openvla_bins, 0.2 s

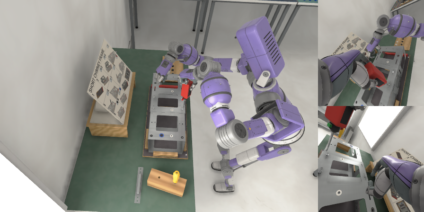R 14 -134 1369, -20 74 64, -54 47 -70, 7, tips 17 31 107, 18 62 108, 7 44 74, -10 40 66. L 143 -103 1175, -3 62 78, 73 54 -41, 36, tips 16 -21 124, 23 -72 125, 7 -72 125, -10 -43 55. Base. Camera 1211, 3 -62 -78

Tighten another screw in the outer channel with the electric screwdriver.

128 128 128 128 128 128 20 128 128 128 128 128 128 128 128 128 128 128 128 126 130 133 130 127 129 53 128 128 128 128 128 128 128 128 128 128 128 128 128 128 128
